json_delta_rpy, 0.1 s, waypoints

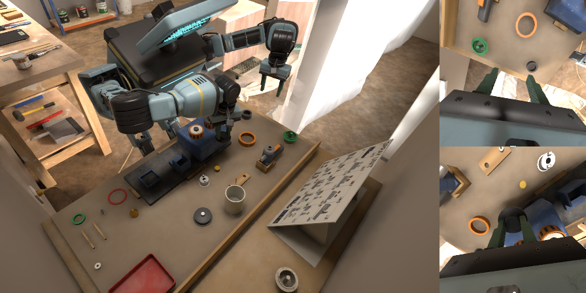R 441 -18 153, 1 0 -100, -41 -91 -1, 31. L 456 250 234, 1 0 -100, -98 -21 -1, 60. Base. Camera 874 -552 835, -43 52 -74, 73 68 5

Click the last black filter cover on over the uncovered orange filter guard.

{"right": {"position": {"x": -63.0, "y": -45.1, "z": 30.3}, "rotation": {"roll": -0.2, "pitch": 0.3, "yaw": 0.0}, "grip": 0.18}, "left": {"position": {"x": -0.4, "y": -1.1, "z": 0.0}, "rotation": {"roll": -0.1, "pitch": 0.3, "yaw": 0.7}}, "base": {"forward": 0.2, "left": 0.4, "turn_left": 0.0}}
